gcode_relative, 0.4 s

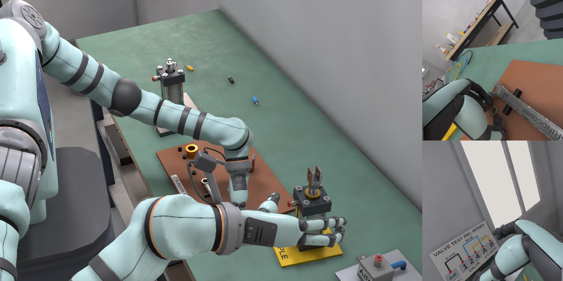R 411 -419 491, 72 57 -39, 63 -77 4, 81, tips 13 -10 103, 18 89 104, 3 90 105. L 451 46 7, 0 -1 -100, 10 99 -1, 13, tips 14 -21 90, 14 -57 91, 6 -36 62. Base. Camera 161 -938 1066, 18 76 -62, 97 -25 -3

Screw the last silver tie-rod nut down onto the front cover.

T2 G91 G1 X-0.1 Y-0.4 Z-0.5 A0.0 B0.0 C0.0 S5.8
T2 M100 (thumb) -0.2 -5.0 -0.1
T2 M100 (index) -0.1 4.6 0.4
